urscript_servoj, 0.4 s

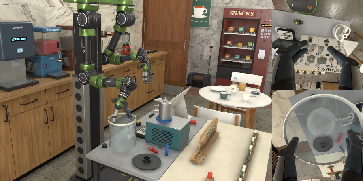R joints 4 -9 107 -41 -100 -90, 392 -314 984, 0 -1 -100, 18 98 -1, 126, tips 0 -63 149, 12 83 142, -12 83 142. L joints -2 -35 143 -41 -99 -92, 267 285 1092, 16 0 -99, -4 100 0, 52, tips 0 36 145, 12 -34 147, -12 -34 147. Torso joints 833. Base. Camera 1188 -1554 1623, -47 84 -29, 87 50 3
servoj([0.0659, -0.1553, 1.8607, -0.7142, -1.7418, -1.5709]) # right
rq_move(0) # right
set_thumb([0.000, -0.063, 0.149]) # right
set_index([0.012, 0.083, 0.142]) # right
set_middle([-0.012, 0.083, 0.142]) # right
servoj([-0.0416, -0.6146, 2.4900, -0.7161, -1.7283, -1.6047]) # left
rq_move(149) # left
set_thumb([0.000, 0.036, 0.145]) # left
set_index([0.012, -0.034, 0.147]) # left
set_middle([-0.012, -0.034, 0.147]) # left
set_torso([0.833])
set_base([0.000, 0.000, 0.0000])

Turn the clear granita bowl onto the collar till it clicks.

servoj([-0.0917, -0.1100, 2.0785, -0.7308, -1.8191, -1.8708]) # right
set_thumb([0.000, -0.124, 0.098]) # right
set_index([0.012, 0.130, 0.089]) # right
set_middle([-0.012, 0.129, 0.089]) # right
servoj([-0.0409, -0.6154, 2.4891, -0.7156, -1.7264, -1.6039]) # left
set_base([0.000, 0.000, -0.0002])
